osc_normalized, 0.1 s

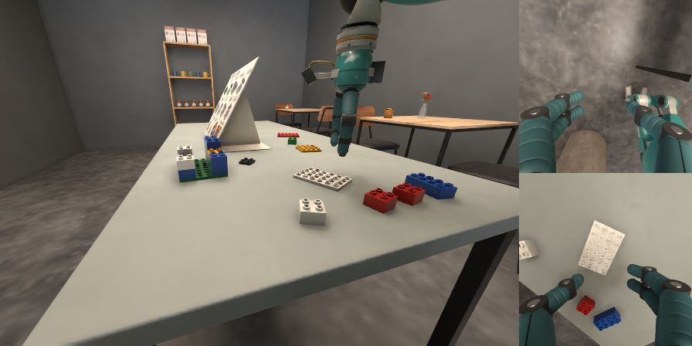R 439 -333 76, 0 0 -100, 73 -68 0, 61, tips 0 -40 145, 12 38 146, -12 39 147. L 331 391 195, 0 0 -100, 0 -100 0, 60, tips 0 39 145, 12 -38 147, -12 -38 147. Base. Camera 171 -39 150, 85 -39 -35, -42 -91 0

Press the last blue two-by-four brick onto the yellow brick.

[-0.084, -0.083, -0.017, 0.002, 0.006, -0.241, 0.03, 0.000, 0.000, 0.000, 0.000, 0.000, 0.000, 0.000, 0.000, 0.000, 0.000, 0.000, 0.000, 0.000, 0.000, 0.000, 0.04, 0.000, 0.000, 0.000, 0.000, 0.000, 0.000, 0.000, 0.000, 0.000, 0.000, 0.000, 0.000]
